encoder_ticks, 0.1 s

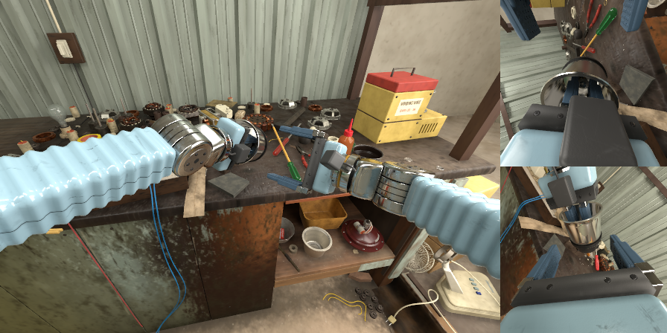R joints 26 -25 17 129 87 48 9, 441 -155 172, 75 65 -9, 39 -32 87, 94. L joints -39 9 4 103 -37 19 -82, 512 -95 165, 70 -57 -42, -14 47 -87, 20. Torso joints 255. Camera 59 -17 417, 81 -15 -57, -18 -98 0
2341,1765,2244,3520,3035,2589,2153,94,1602,2155,2091,3215,1625,2262,1120,20,255

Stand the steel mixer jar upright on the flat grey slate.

2340,1768,2248,3519,3039,2583,2151,94,1602,2154,2092,3216,1626,2260,1119,11,255
